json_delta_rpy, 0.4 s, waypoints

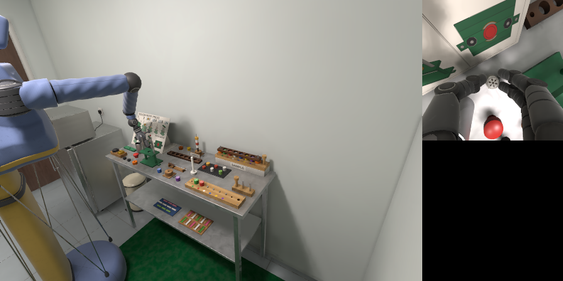R 724 112 885, 22 -20 -95, -28 -95 14, 22, tips 0 -23 176, 15 19 177, -15 23 178. Base. Camera 197 -1514 1702, 53 73 -43, 79 -61 -8

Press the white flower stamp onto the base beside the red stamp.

{"arm": {"position": {"x": -0.1, "y": 0.4, "z": 79.3}, "rotation": {"roll": 0.3, "pitch": -0.2, "yaw": 0.0}, "grip": 0.03, "thumb": {"thumb_x": 0.0, "thumb_y": 6.9, "thumb_z": -1.9}, "index": {"index_x": 0.0, "index_y": -3.8, "index_z": -1.0}, "middle": {"middle_x": 0.0, "middle_y": -8.2, "middle_z": -2.4}}, "base": {"forward": 0.0, "left": 0.3, "turn_left": 0.0}}
